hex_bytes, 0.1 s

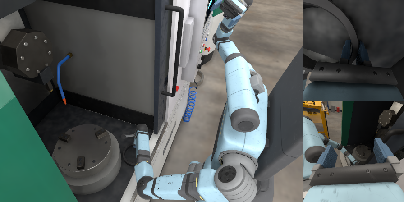R 307 410 937, -71 7 -70, -67 -38 64, 94. L -103 1253 848, -26 96 4, 3 -3 100, 18. Camera 1277, 0 71 71, 100 0 0

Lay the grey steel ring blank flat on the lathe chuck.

8008008008008008000008197EE79D7558037D9FFF
